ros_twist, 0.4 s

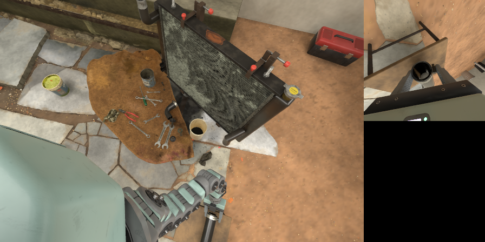R 375 -141 253, -11 -68 -73, 83 -46 31, 69. Base. Camera 228 55 1322, 6 36 -93, 99 -16 0

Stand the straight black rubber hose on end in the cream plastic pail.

twist: {linear: {x: -0.009, y: -0.016, z: 0.111}, angular: {x: 0.40, y: -0.21, z: 0.00}}
gripper: {position: 0.059}
cmd_vel: {linear: {x: 0.000, y: 0.000}, angular: {z: 0.000}}
